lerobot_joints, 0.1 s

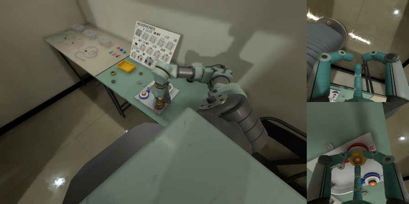R joints 32 63 -41 133 -155 126 148, 330 -319 49, 0 0 -100, 71 71 0, 41, tips 0 -28 146, 24 14 146, -26 14 147. L joints 74 80 -60 134 -127 128 74, 314 369 199, 0 0 -100, 43 91 0, 22, tips 0 19 133, 17 -10 132, -17 -9 133. Torso joints 360. Base. Head -41 55. Camera 78 -47 584, 43 -37 -82, -66 -75 0
{"right_j1.pos": 32.0, "right_j2.pos": 63.4, "right_j3.pos": -40.7, "right_j4.pos": 133.3, "right_j5.pos": -155.2, "right_j6.pos": 126.4, "right_j7.pos": 147.5, "right_grip.pos": 29, "right_thumb_x.pos": 0.0, "right_thumb_y.pos": -28.4, "right_thumb_z.pos": 146.1, "right_index_x.pos": 24.2, "right_index_y.pos": 14.1, "right_index_z.pos": 146.4, "right_middle_x.pos": -25.7, "right_middle_y.pos": 14.0, "right_middle_z.pos": 146.7, "left_j1.pos": 74.2, "left_j2.pos": 80.1, "left_j3.pos": -60.1, "left_j4.pos": 134.3, "left_j5.pos": -127.4, "left_j6.pos": 127.6, "left_j7.pos": 73.7, "left_grip.pos": 16, "left_thumb_x.pos": 0.0, "left_thumb_y.pos": 19.1, "left_thumb_z.pos": 132.6, "left_index_x.pos": 16.7, "left_index_y.pos": -9.5, "left_index_z.pos": 132.4, "left_middle_x.pos": -16.7, "left_middle_y.pos": -9.3, "left_middle_z.pos": 132.9, "t1.pos": 360.4, "forward.pos": 0.0, "left.pos": 0.0, "turn_left.pos": 0.0, "pan.pos": -41.2, "tilt.pos": 55.4}

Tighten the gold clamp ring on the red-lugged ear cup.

{"right_j1.pos": 37.8, "right_j2.pos": 65.5, "right_j3.pos": -46.6, "right_j4.pos": 133.9, "right_j5.pos": -150.8, "right_j6.pos": 122.7, "right_j7.pos": 125.1, "right_grip.pos": 33, "right_thumb_x.pos": 0.0, "right_thumb_y.pos": -32.4, "right_thumb_z.pos": 146.1, "right_index_x.pos": 27.2, "right_index_y.pos": 16.1, "right_index_z.pos": 146.4, "right_middle_x.pos": -27.7, "right_middle_y.pos": 16.0, "right_middle_z.pos": 146.7, "left_j1.pos": 74.2, "left_j2.pos": 80.1, "left_j3.pos": -60.1, "left_j4.pos": 134.3, "left_j5.pos": -127.4, "left_j6.pos": 127.6, "left_j7.pos": 73.7, "left_grip.pos": 16, "left_thumb_x.pos": 0.0, "left_thumb_y.pos": 18.1, "left_thumb_z.pos": 132.7, "left_index_x.pos": 16.8, "left_index_y.pos": -9.6, "left_index_z.pos": 132.4, "left_middle_x.pos": -16.4, "left_middle_y.pos": -9.1, "left_middle_z.pos": 132.8, "t1.pos": 360.4, "forward.pos": -0.1, "left.pos": 0.0, "turn_left.pos": 0.0, "pan.pos": -41.0, "tilt.pos": 55.4}
